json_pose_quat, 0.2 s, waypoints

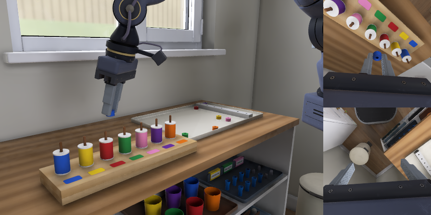R 377 -10 292, 0 0 -100, 0 100 0, 110. L 73 738 147, 9 24 -97, -93 36 0, 20. Base. Camera -527 665 289, 97 -8 -23, -8 -100 0
{"right": {"position": [0.377, -0.010, 0.292], "rotation": [0.001, 0.000, -1.000, 0.001], "gripper": 0.110}, "left": {"position": [0.073, 0.738, 0.147], "rotation": [0.106, -0.562, 0.817, 0.072], "gripper": 0.020}, "base": [0.000, 0.000, 0.000]}

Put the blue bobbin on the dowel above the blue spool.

{"left": {"position": [0.038, 0.778, 0.151], "rotation": [0.100, -0.628, 0.768, 0.081], "gripper": 0.016}}
